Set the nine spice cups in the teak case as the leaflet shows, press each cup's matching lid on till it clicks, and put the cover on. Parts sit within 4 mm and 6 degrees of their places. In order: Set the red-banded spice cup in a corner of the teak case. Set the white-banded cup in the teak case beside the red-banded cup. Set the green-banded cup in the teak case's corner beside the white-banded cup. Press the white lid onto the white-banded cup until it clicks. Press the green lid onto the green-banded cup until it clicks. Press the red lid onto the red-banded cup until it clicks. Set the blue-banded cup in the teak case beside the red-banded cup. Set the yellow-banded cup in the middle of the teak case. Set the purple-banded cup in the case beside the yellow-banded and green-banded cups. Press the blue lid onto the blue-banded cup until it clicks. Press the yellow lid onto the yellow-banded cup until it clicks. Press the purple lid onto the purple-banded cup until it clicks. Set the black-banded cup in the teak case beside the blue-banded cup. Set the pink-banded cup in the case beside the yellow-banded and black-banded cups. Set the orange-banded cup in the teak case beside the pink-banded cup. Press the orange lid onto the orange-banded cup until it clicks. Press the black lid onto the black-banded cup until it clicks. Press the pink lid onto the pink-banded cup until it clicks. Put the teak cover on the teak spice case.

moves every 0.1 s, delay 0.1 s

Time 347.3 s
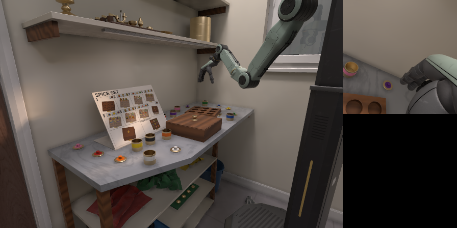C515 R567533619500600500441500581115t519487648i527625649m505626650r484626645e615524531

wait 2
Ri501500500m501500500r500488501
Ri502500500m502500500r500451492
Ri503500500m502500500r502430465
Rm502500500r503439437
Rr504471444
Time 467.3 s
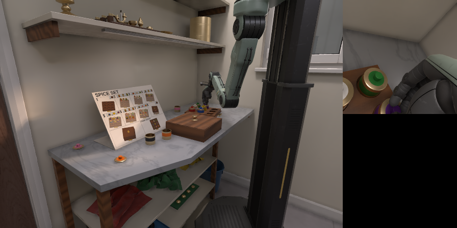C515 R573581632500600500490500599008t519541648i531569649m508568649r486551567e585553522

R498482497500495500500t500499500i500501500
R491484486500493500500t500495500i500505500m500506500r500500501
R483491472500491500500t500491500i500509500m500510500r500498506
R474495458500489500500t500489500i500512500m500512500r500497508
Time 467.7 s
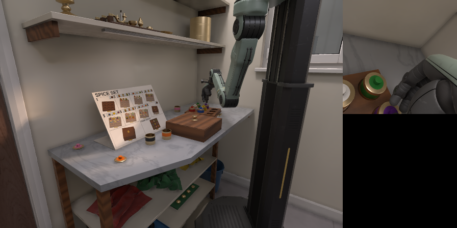C515 R571575630500600500483500599012t519540648i531571649m508571649r486551567e585553522

R469495450500488500500t500488501i500513501m500512501r500497508
R467495446499488500500t500488501i500513501m500512501r500499507
R467496446499488500500t500488500i500512500m500512500
R467497447499488501500t500488500i500511500m500512500
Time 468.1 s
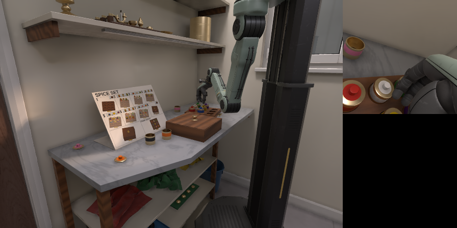C515 R558572609500600501466499594042t519526649i531586650m508586650r486548577e584558508

R467498446498488501500t500488500i500511500m500511500r500500501
R467498445498488500500t500492500
R466498445499487500500r500500501
R466499446499487501500
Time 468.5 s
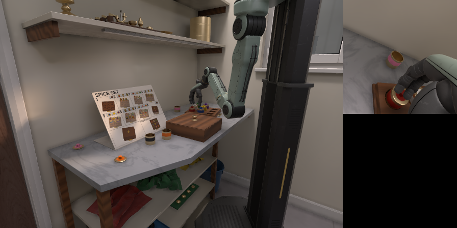C515 R543571586500600501450499587069t519512649i531600650m508600650r486548579e584561493

R467499446499487501500
R467499446498487500500
R467500446498486500500
R467500446499486501500
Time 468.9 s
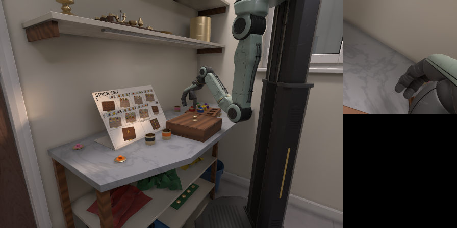C515 R528570562501600501434500575071t519511649i531601650m508601650r486548580e587561481

R466500446499486501500
R467501447499487501500
R468501448498487501500
R469502450498488501500
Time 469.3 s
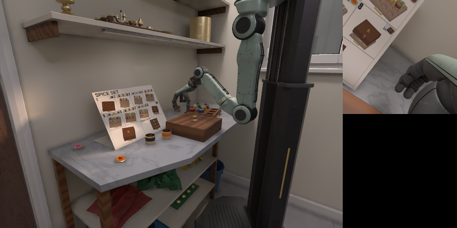C515 R514570539501600501420500560071t519511649i531601650m508601650r486548580e593561476

R469502451499488501500
R469502450499488501500
R468502449498488501500
R467502448498488501500
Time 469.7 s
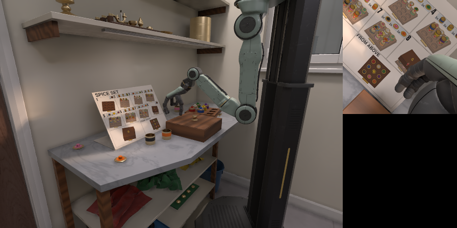C515 R500571518501600501411500545071t519511649i531601650m508601650r486548580e594561478

R467503447499488501500
R466503446499488501500
R467504446499488500500
R468507447499487500500
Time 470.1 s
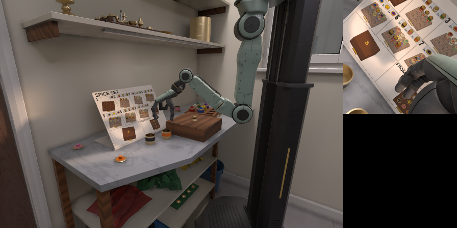C515 R485572495500600501404500528071t519511649i531601650m508601650r486548580e587561481

R469509450499487501500
R475511461498488501500
R483514474498489501500
R491512486499493501500
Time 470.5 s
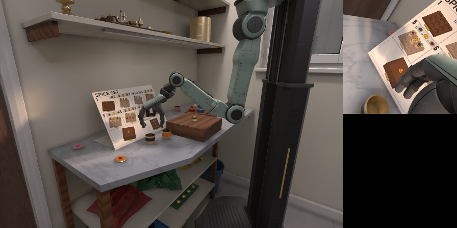C515 R473576474501600501400501510071t519511649i531601650m508601650r486548580e577561480

R497505495499497501500
hold
R500500500
Rt500501500m500499500
